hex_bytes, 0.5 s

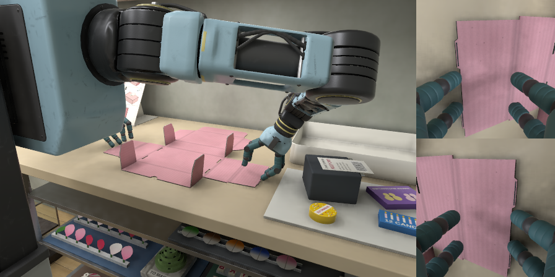R 145 344 746, -42 88 21, 79 47 -39, 50, tips 19 -33 131, 19 33 131, -19 32 131, -19 -33 131. L -315 344 974, 42 88 -21, 79 -47 -39, 49, tips 18 33 131, 19 -32 131, -19 -33 131, -19 33 131. Base. Camera 1223, 0 33 95, 100 -1 0

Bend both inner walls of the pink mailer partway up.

7FA7808258008008008DC80080080080080080080080080080080080080188382580A8018008CD8008008008007EC803800800800800800800800800800
